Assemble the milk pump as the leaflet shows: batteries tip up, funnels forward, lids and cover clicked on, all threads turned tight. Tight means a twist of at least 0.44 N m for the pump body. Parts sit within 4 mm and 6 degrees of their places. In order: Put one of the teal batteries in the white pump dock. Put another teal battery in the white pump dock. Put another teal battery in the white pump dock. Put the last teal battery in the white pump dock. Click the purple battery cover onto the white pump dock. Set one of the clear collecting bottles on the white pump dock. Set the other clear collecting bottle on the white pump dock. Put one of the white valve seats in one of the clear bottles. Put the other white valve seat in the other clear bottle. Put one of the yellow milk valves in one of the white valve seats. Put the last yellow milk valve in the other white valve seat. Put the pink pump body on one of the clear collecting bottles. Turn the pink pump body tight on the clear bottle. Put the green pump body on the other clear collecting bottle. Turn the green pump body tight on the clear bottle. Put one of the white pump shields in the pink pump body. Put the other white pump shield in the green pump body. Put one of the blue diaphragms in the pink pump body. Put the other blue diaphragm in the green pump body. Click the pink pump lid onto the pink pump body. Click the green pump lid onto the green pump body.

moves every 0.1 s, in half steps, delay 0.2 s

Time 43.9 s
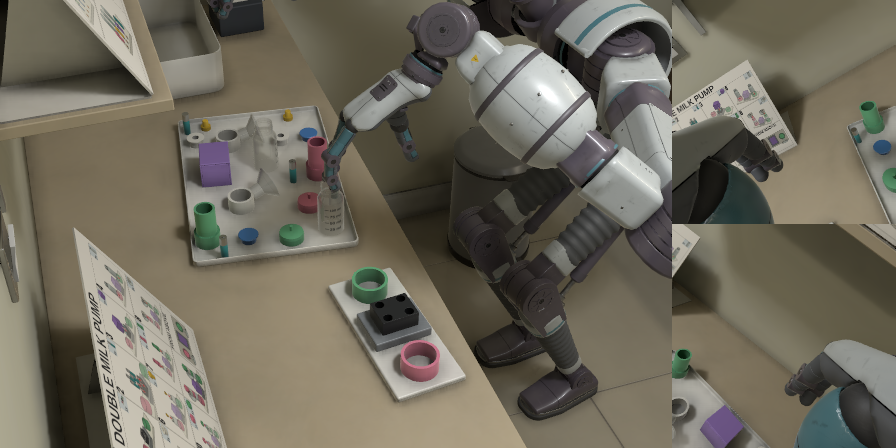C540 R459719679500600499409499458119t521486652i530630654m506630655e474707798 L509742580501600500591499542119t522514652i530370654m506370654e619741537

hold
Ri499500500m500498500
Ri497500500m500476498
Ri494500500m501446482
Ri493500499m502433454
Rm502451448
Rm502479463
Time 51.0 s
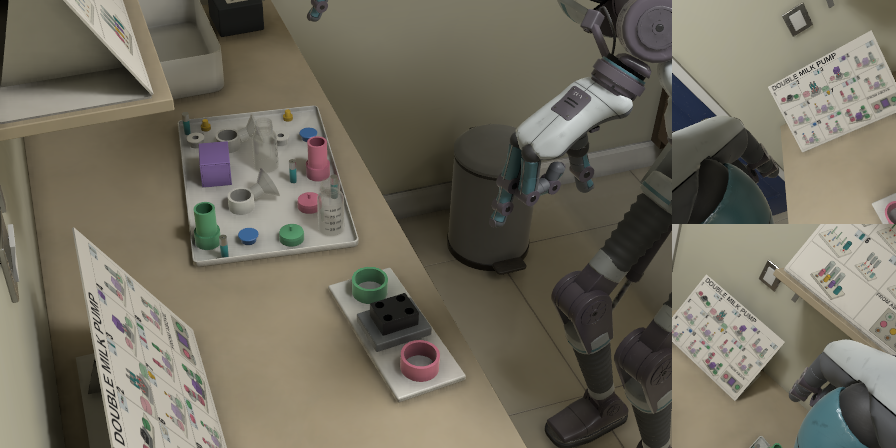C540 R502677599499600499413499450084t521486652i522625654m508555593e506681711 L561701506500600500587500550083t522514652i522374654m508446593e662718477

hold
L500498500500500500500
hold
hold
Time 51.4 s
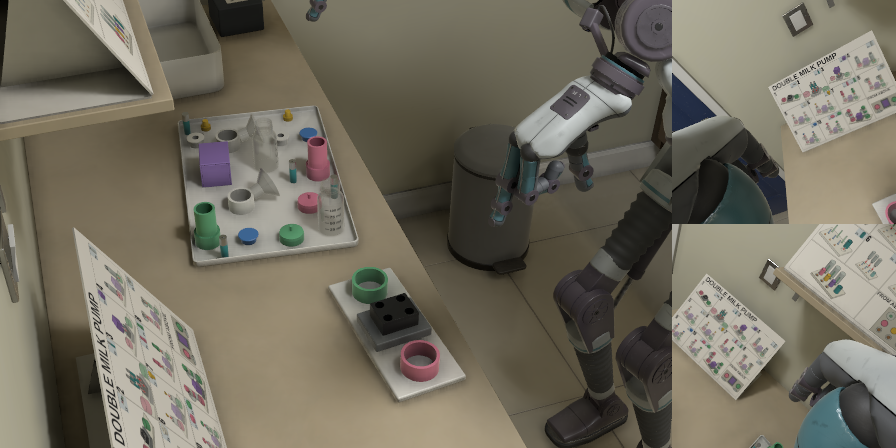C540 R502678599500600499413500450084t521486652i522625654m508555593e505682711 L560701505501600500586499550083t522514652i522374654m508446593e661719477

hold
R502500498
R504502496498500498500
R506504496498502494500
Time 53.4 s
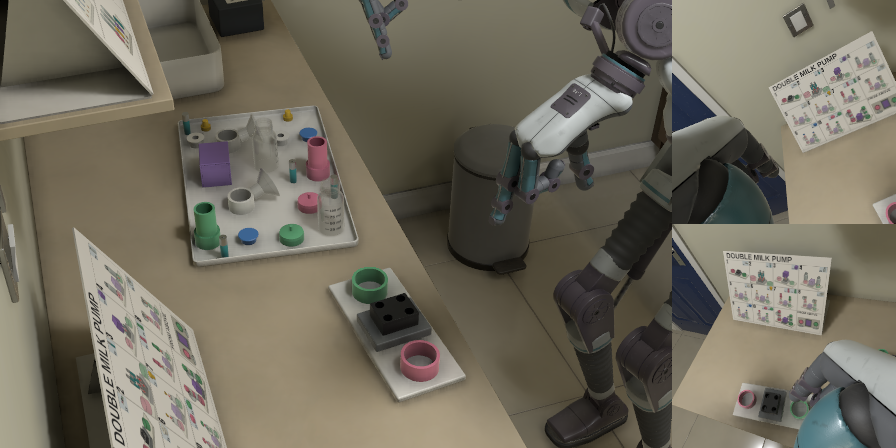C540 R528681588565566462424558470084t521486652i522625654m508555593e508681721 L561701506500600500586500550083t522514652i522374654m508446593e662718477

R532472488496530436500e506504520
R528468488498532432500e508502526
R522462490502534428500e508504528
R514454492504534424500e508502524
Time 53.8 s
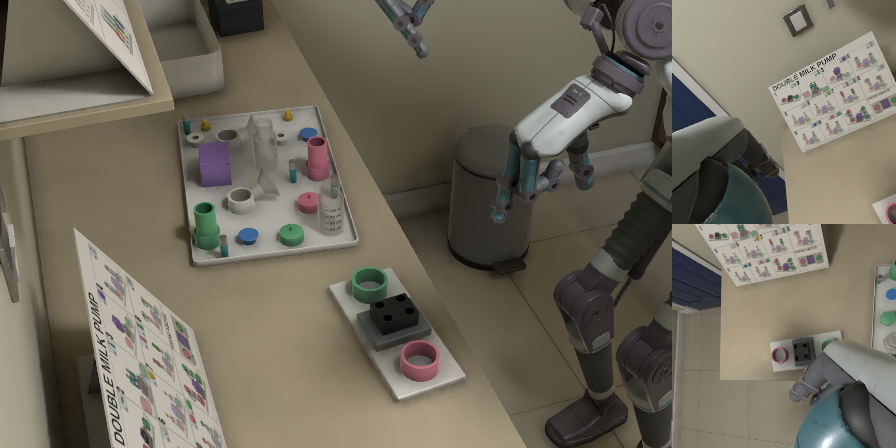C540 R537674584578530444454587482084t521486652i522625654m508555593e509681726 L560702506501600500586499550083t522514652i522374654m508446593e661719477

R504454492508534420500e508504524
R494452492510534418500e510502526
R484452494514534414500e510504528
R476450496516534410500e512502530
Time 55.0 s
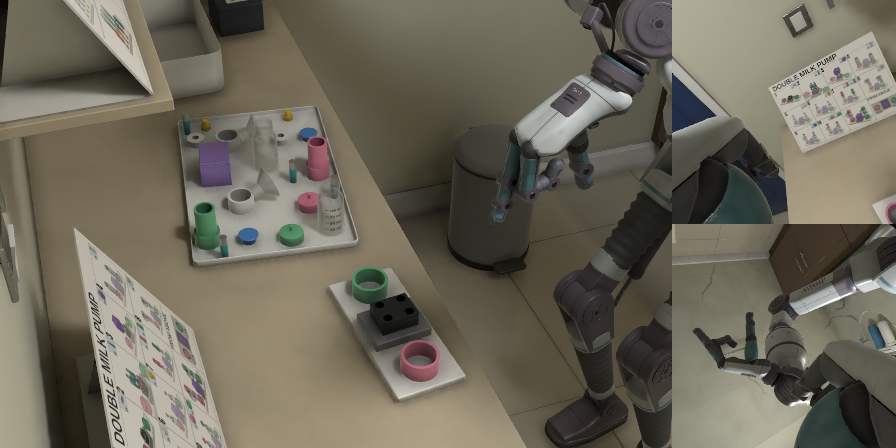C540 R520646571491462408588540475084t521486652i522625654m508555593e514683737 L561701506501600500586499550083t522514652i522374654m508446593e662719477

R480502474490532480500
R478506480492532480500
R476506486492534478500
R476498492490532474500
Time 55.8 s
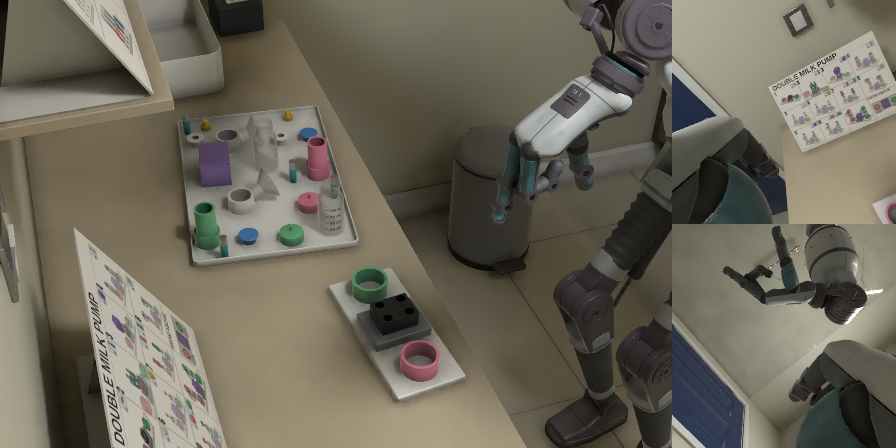C540 R507644566436468430575497434084t521486652i522625654m508555593e511685733 L560701505501600500586499550083t522514652i522374654m508446593e661719477

R476472526486520432500e494502488
R478488526488520430500e496494486
R480502518494518428500e494492484
R482516506498514430500e494484474
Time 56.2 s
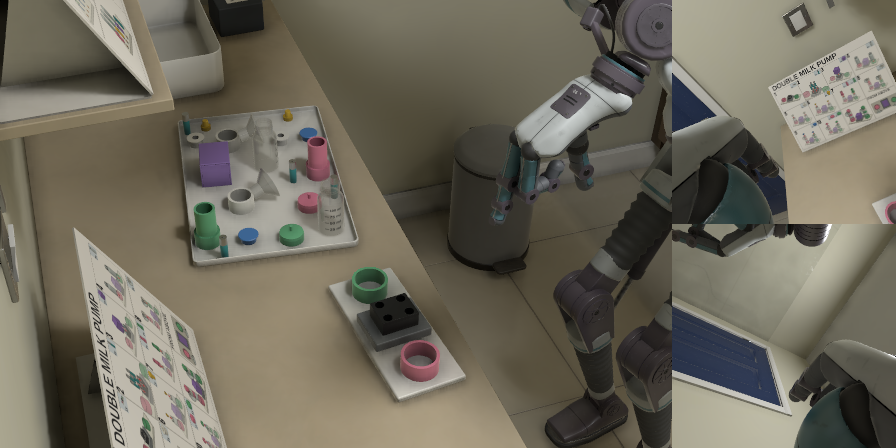C540 R500640572418500442552458426084t521486652i522625654m508555593e510685730 L561701506501600500586499550083t522514652i522374654m508446593e661719477

R486532492502512432500e494478474
R488534484504512436500e498462472
R492546480508512438500e498464468
R498534482508512442500e500460472
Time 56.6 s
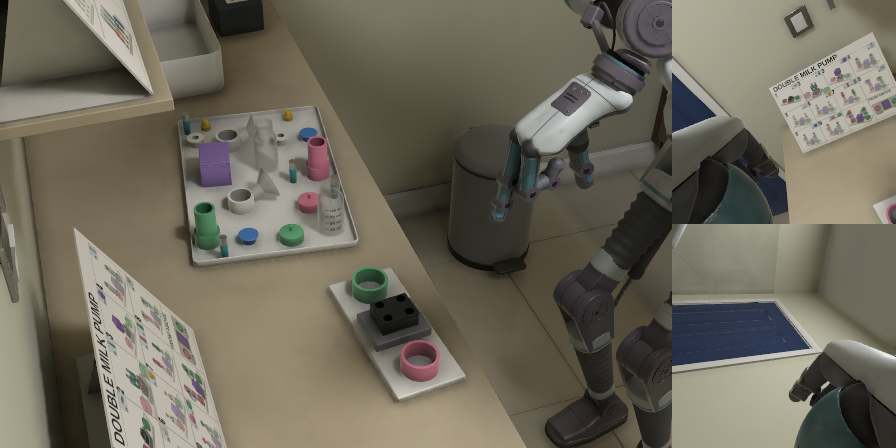C540 R497648571424542450518440422084t521486652i522625654m508555593e509680724 L561702506501600500586499550083t522514652i522374654m508446593e661719477

R502538486508512444500e500466470
R506534494508514448500e504462474
R508536504510518448500e506462482
R506538518512524450500e508464488
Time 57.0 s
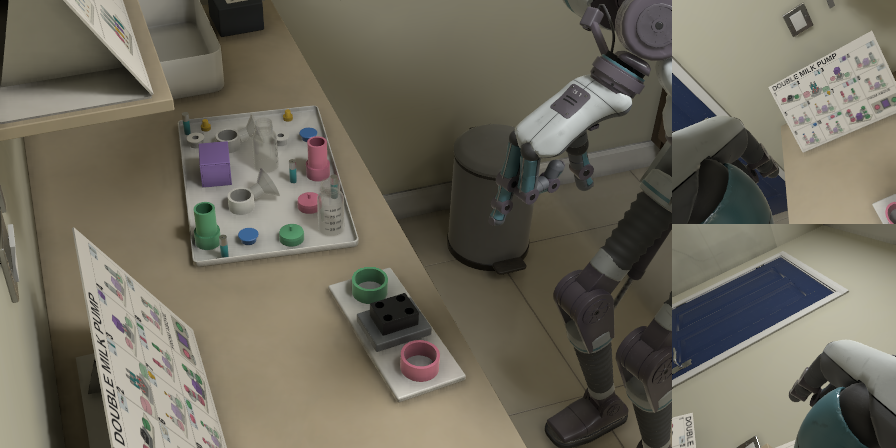C540 R498658568445573460485444419084t521486652i522625654m508555593e509672719 L560701505500600500586500550083t522514652i522374654m508446593e661718477

R504538532514528452500e510466496
R500538542514532456500e512468504
R498534550512532464500e512476512
R498530552512532470500e512478512
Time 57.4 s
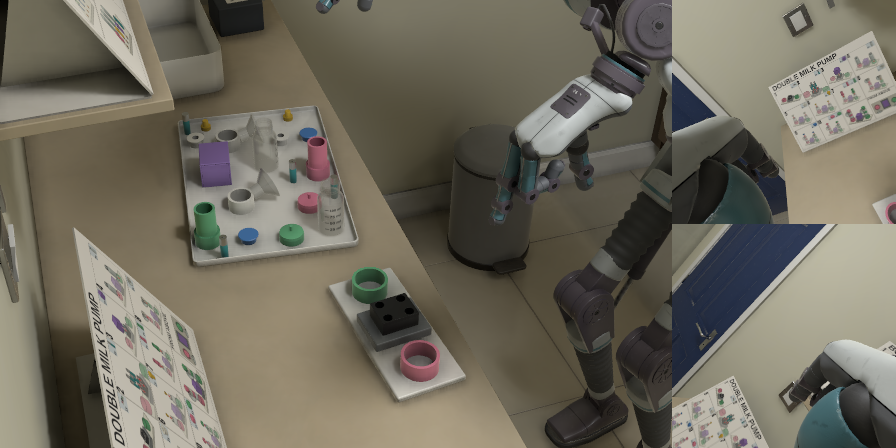C540 R500667575469592476451463421084t521486652i522625654m508555593e511665718 L561701505500600500586500550083t522514652i522374654m508446593e662719477

R498526552512532472500e512478512
R500522550512530476500e510482510
R500518546512526480500e510482510
R502516540510522484500e508488512
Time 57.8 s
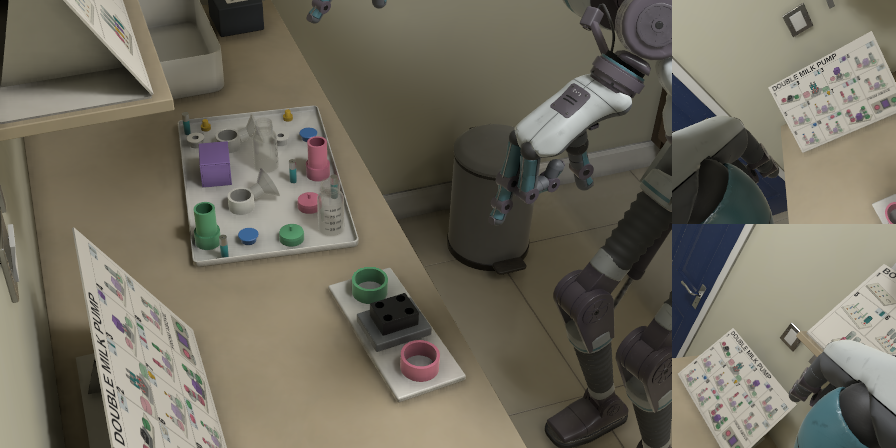C540 R500673587486598488428482433084t521486652i522625654m508555593e514661721 L560701506500600500586500550083t522514652i522374654m508446593e661719477

R502514536508520486500e508488508
R502512532508518488500
R502506526508516490500
R502506520506512492500
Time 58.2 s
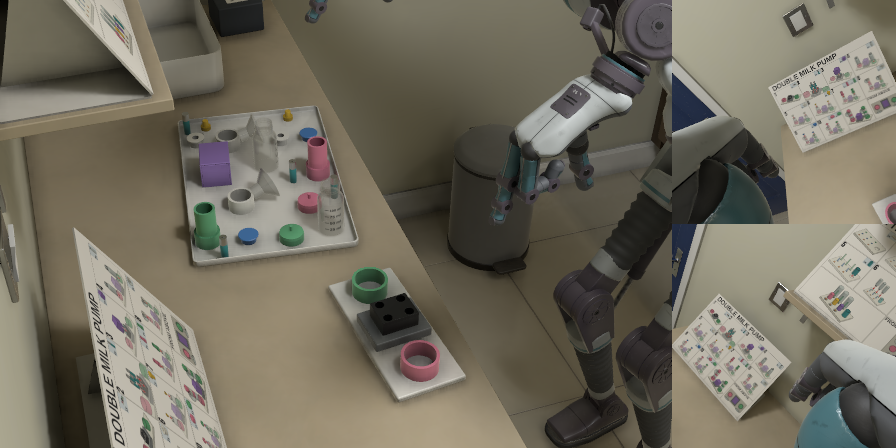C540 R501677596496600496417494444084t521486652i522625654m508555593e516659724 L561701506500600500586500550083t522514652i522374654m508446593e662719477

R502504514504508496500
R502504510502504498500
R500502504502502498500
R500500502
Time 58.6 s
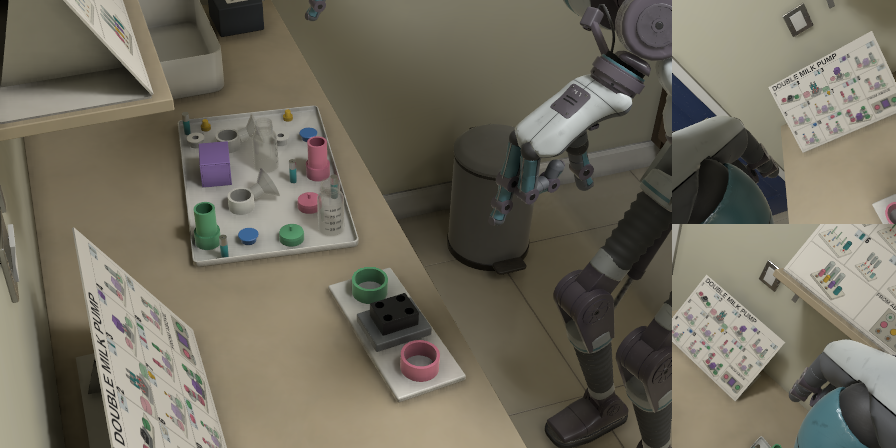C540 R502678599499600499413499450084t521486652i522625654m508555593e516659724 L560701505500600500586500550083t522514652i522374654m508446593e661719477

hold
hold
hold
R490492498500498500500t500503501i499496500e504492502
R476490498500494500500t500507501i499493500
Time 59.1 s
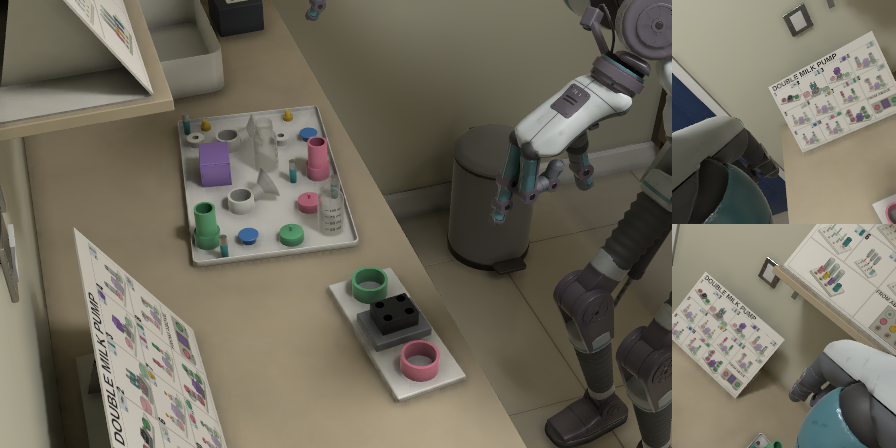C540 R502678599500600499413500451084t521486652i522625654m508555593e516659724 L560701505500600500586500550083t522514652i522374654m508446593e661719477

R458522496500490500500t500510501i500491500
R440564494500488500500t500511501i500492499
R430588494500486500500t500510500i500492499
R432592496498486500500t500510500i500491500e488550516
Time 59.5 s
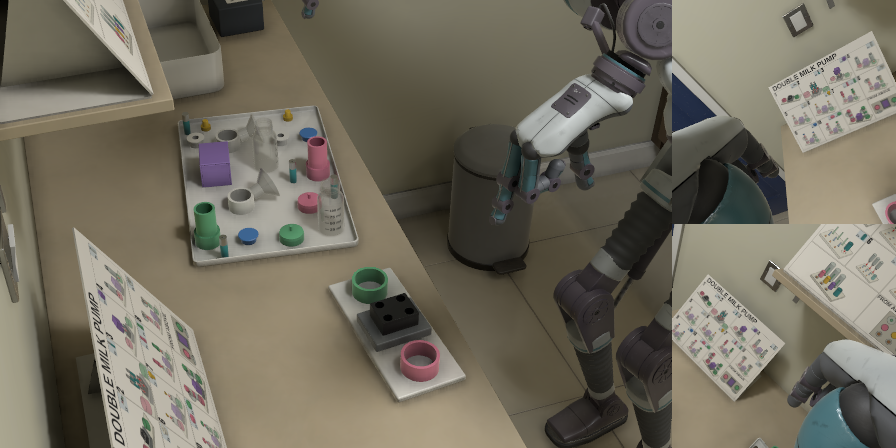C540 R495680599500600500416500446070t522495653i521615655m508555593e515663725 L561701505500600500586500550083t522514652i522374654m508446593e662719477

R436590496498486500500t500511500i500490500
R440588496498486502500t500511500i500490500
R440590494500488502500t500511500i500489500
R438590494500488500500t500510500i501489500e490542502
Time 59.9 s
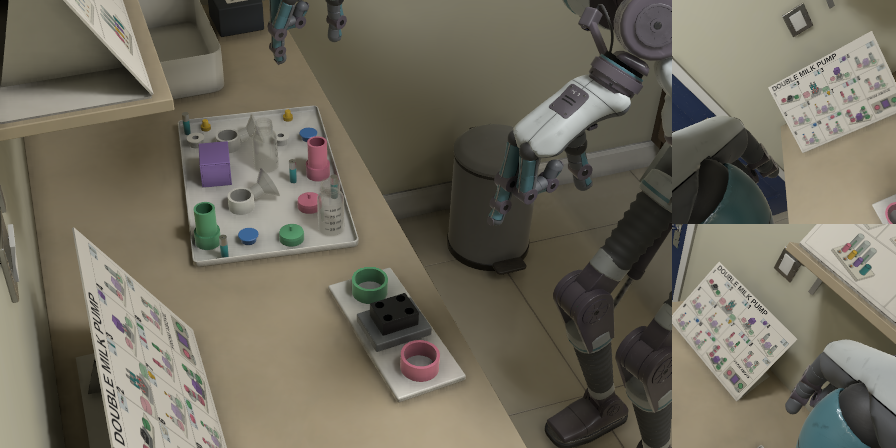C540 R481700597500600500422500437051t522508653i521604655m508555593e512674727 L560701506500600500586500550083t522514652i522374654m508446593e661718477

R438592494498486500500t500510500i501489500e492542504
R436590494498486502500t500509500i501489500e492542502
R436590496500486500500t500510500i501490500
R438586496500486500500t500510500i500495500
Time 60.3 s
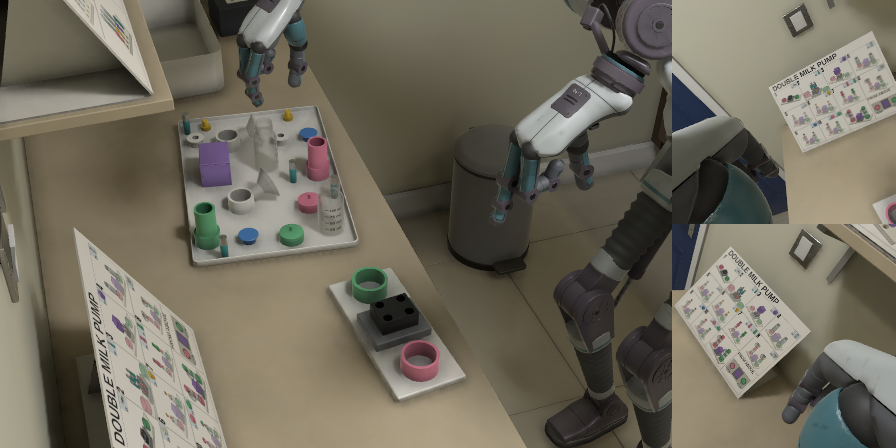C540 R467719596500600500429500430032t522520653i522590655m508555593e509683727 L560701505500600500586500550083t522514652i522374654m508446593e661719477

R440590494498488502500t500510500i500496500
R440590494498488502500t500508498i501489498m500500498e490538484
R444588494498488500500t500500499i500499500m500499500e490534480
R450582494498488500500t500501500i500501500e492534482
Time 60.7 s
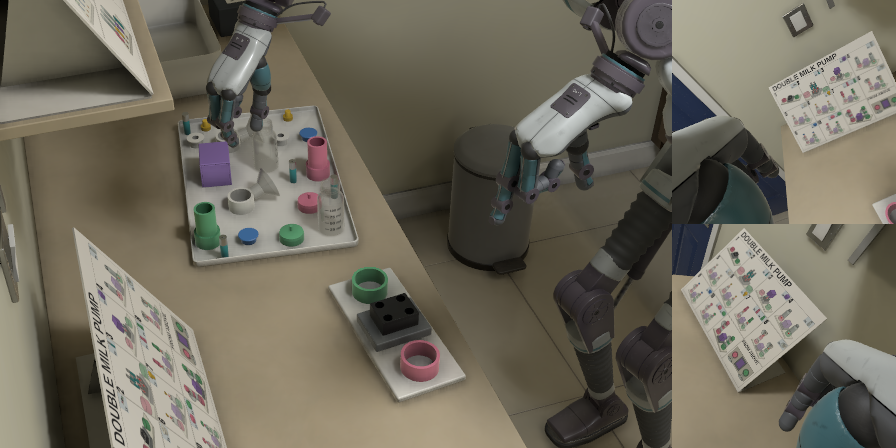C540 R454739595500600500436500423016t522532654i523583655m508555593e507693724 L561701506500600500586500550083t522514652i522374654m508446593e661719477

R464572498500492502500t501508499i501494499m500500499
R480552498t502521495i503480494m500500496
R494530500t499499501i499503501m500500501
Rt499493502m500500502
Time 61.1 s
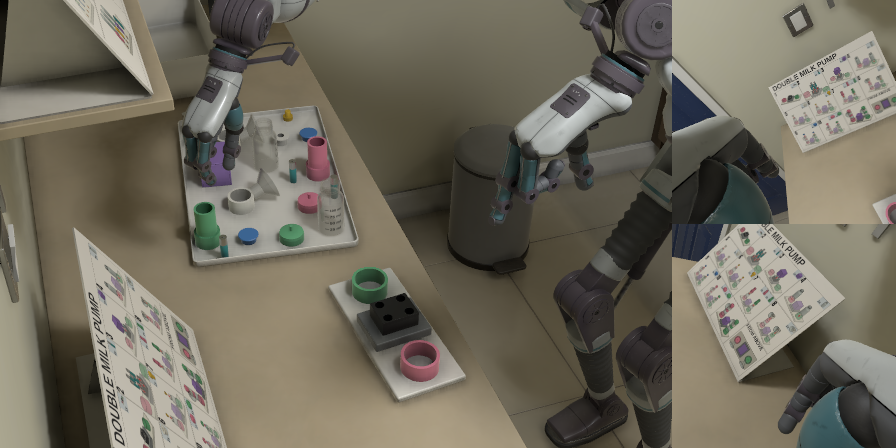C540 R444756594500600500442500419007t522538652i524576654m508554592e506699720 L560701505500600500586500550083t522514652i522374654m508446593e662718477

hold
hold
Ri500501500
Rt500499500
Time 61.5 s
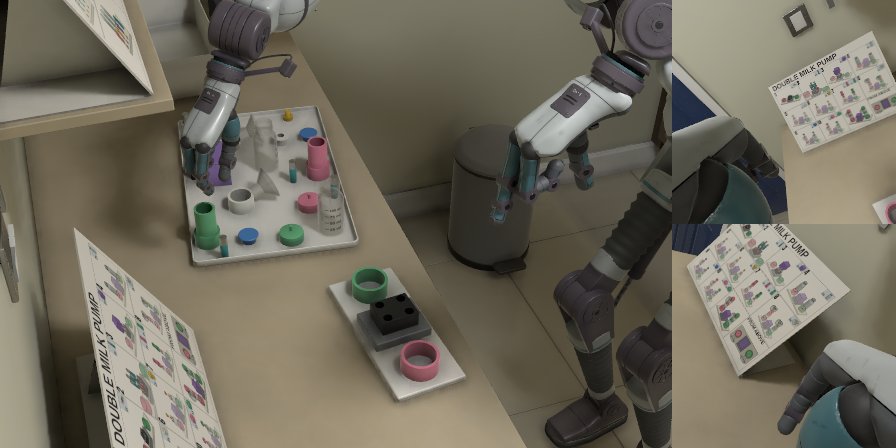C540 R444758594500600500442500419012t521535653i523581655m508554593e506700721 L561701506500600500586500550083t522514652i522374654m508446593e662718477

R500500498
hold
R500500498500498500500
hold
hold
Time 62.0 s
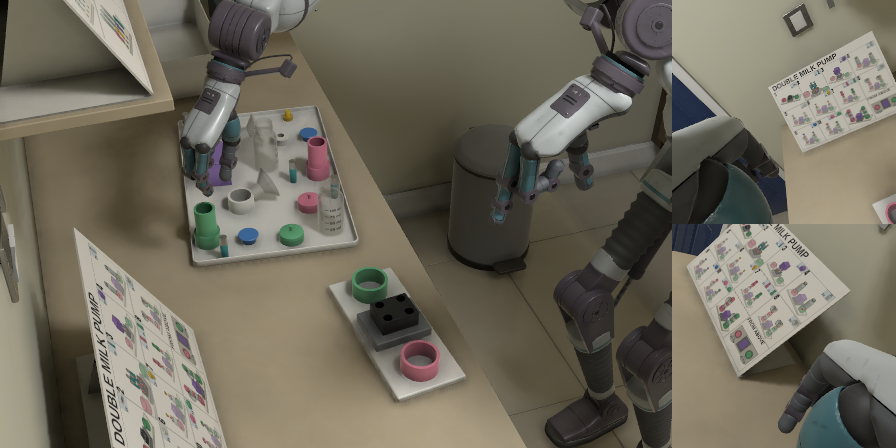C540 R444758594500600500442500419013t521534653i523581655m508554593e505700720 L561701506500600500586500550083t522514652i522374654m508446593e662718477

hold
R500520500
R500542500
R498564498
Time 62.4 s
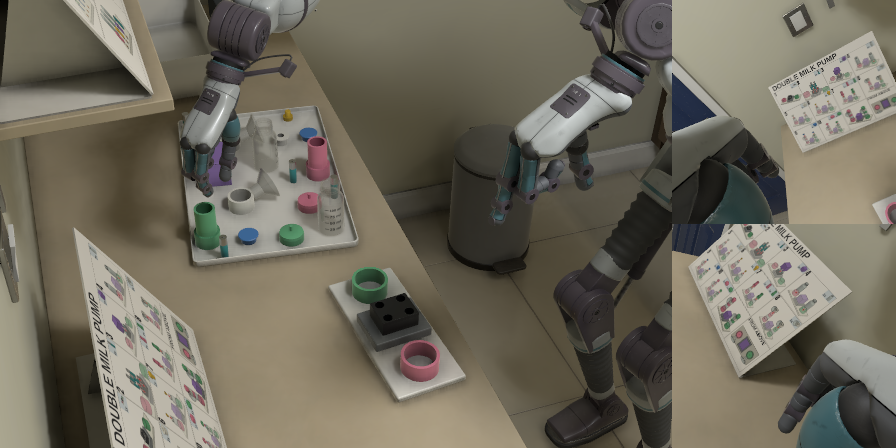C540 R443759594500600500443500418013t521534653i523582655m508554593e505700720 L561701506500600500586500550083t522514652i522374654m508446593e662718477

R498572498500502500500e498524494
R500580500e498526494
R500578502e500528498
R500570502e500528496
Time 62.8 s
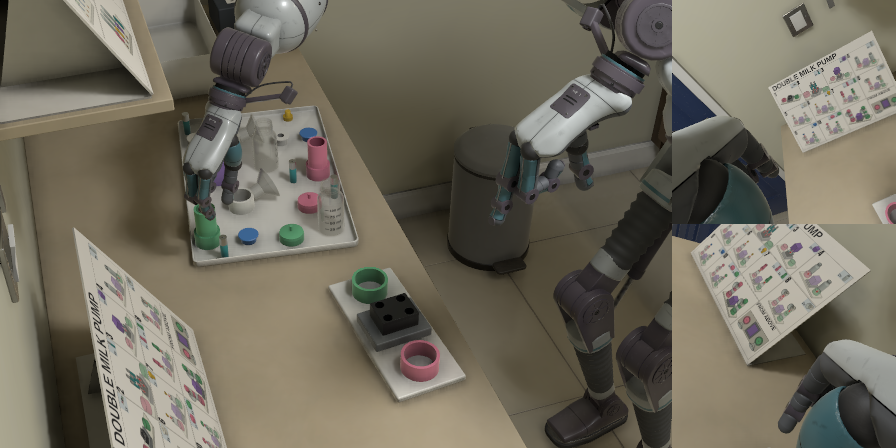C540 R443774593500600500442500419013t521534653i523582655m508554593e505706719 L560701505500600500586500550083t522514652i522374654m508446593e662718477

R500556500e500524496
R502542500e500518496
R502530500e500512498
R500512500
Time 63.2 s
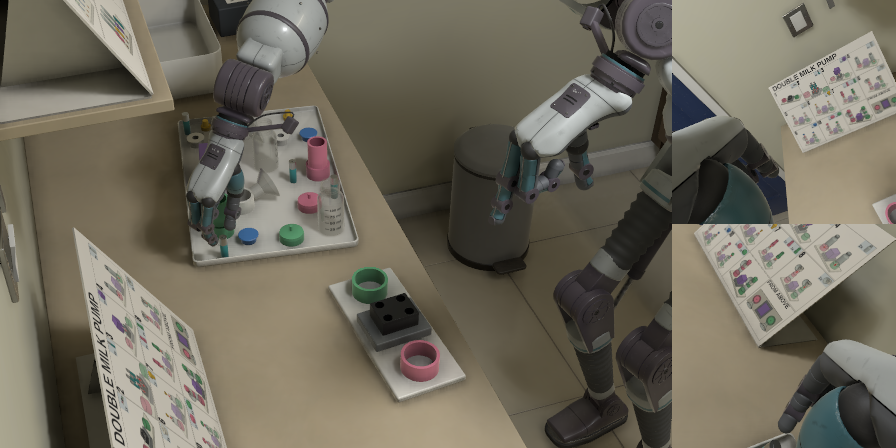C540 R443787593500600500442500419013t521534653i523582655m508554593e505711718 L560701506501600500586499550083t522514652i522374654m508446593e661719477

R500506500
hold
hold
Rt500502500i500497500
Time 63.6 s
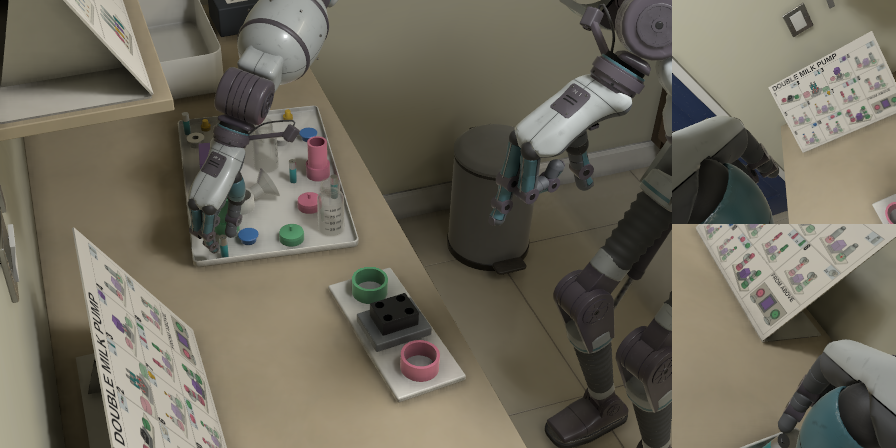C540 R443789593500600500442500419013t521534653i523581655m508554593e505712718 L561701506500600500586500550083t522514652i522374654m508446593e661719477

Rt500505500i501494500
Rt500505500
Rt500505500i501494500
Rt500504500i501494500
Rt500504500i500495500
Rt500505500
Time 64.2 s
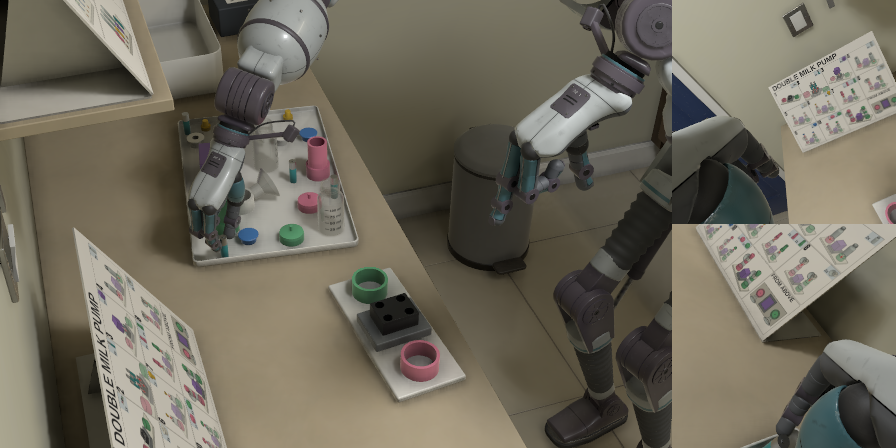C540 R443789593500600500442500419004t522540653i524575655m508554593e505712718 L560701506500600500586500550083t522514652i522374654m508446593e661719477

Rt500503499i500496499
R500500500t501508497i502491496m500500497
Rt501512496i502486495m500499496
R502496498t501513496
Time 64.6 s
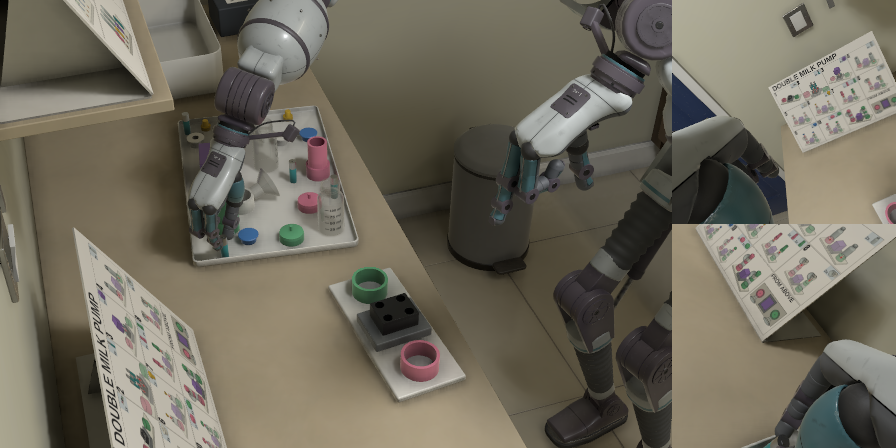C540 R443789593500600500442500419001t521542654i524572656m508554593e505712718 L561701506500600500586500550083t522514652i522374654m508446593e661719477

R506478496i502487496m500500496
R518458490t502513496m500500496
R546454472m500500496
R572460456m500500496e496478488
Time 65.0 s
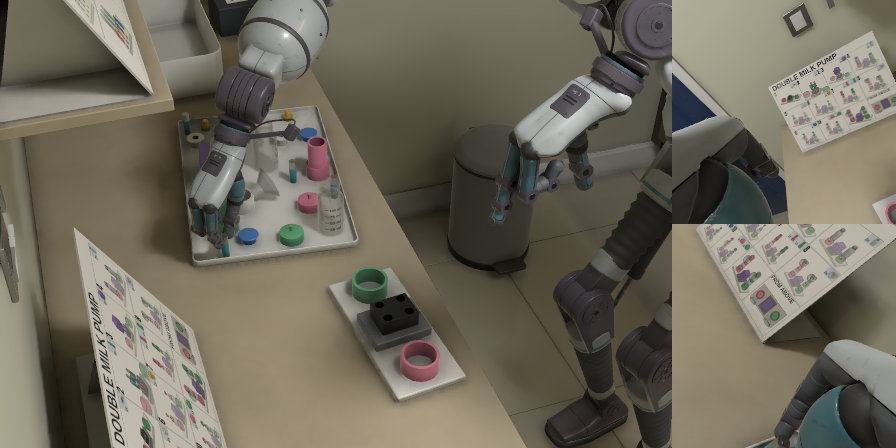C540 R444786593500600500442500419000t521542653i524571655m509554588e505710718 L560701506501600500586499550083t522514652i522374654m508446593e661719477

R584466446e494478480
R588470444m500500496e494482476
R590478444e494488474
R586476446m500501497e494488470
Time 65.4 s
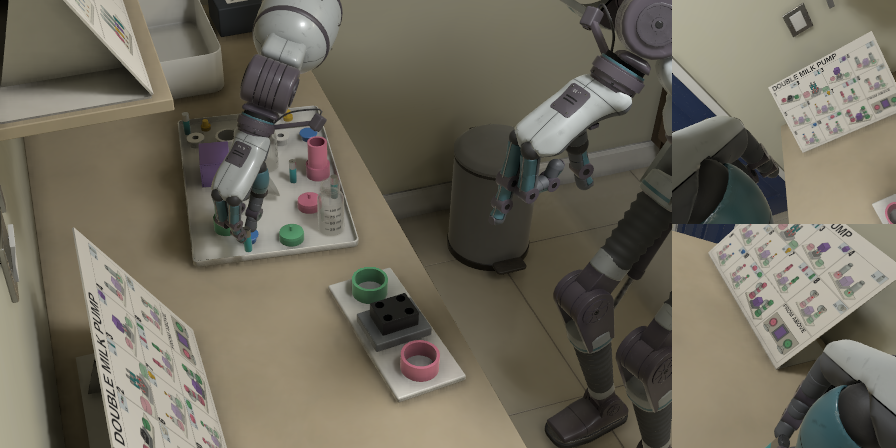C540 R460778583499600500442500419000t521543653i524571655m509554583e504706715 L561701506501600500586499550083t522514652i522374654m508446593e661719477

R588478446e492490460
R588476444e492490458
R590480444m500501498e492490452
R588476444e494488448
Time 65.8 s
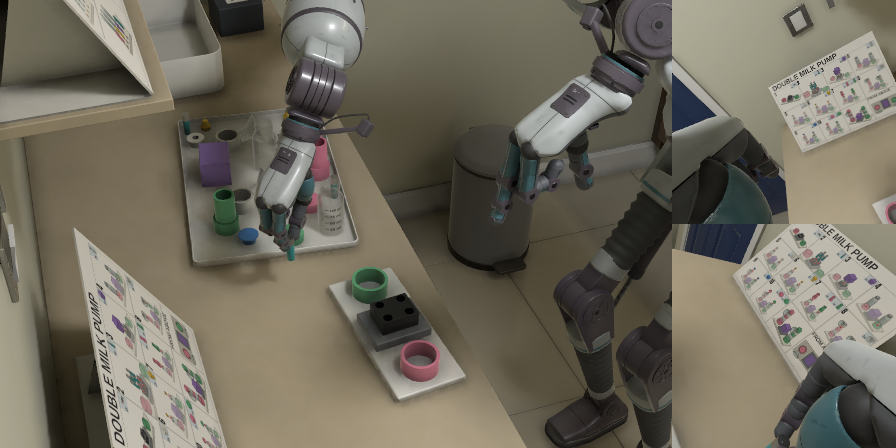C540 R479772571500600500442500419000t521543653i524571655m509555580e502704707 L560701506501600500586499550083t522514652i522374654m508446593e661719477

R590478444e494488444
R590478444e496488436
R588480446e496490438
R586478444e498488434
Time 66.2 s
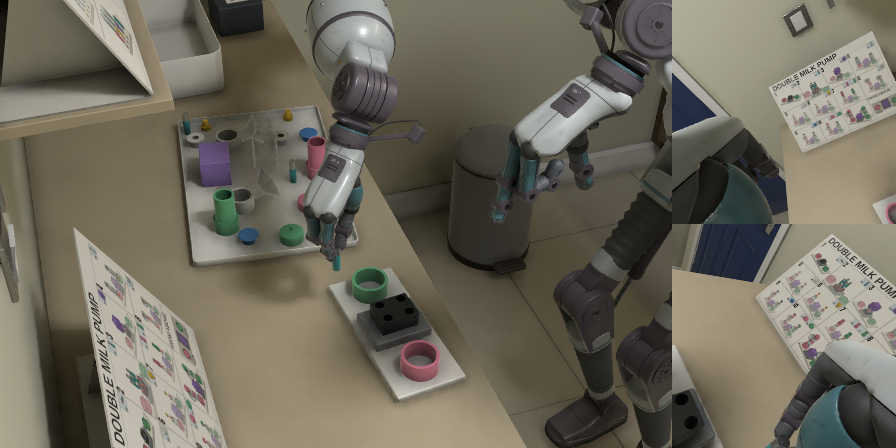C540 R499768559500600500442500419000t521543653i524571655m509556578e501702694 L561701506501600500586499550083t522514652i522374654m508446593e661719477

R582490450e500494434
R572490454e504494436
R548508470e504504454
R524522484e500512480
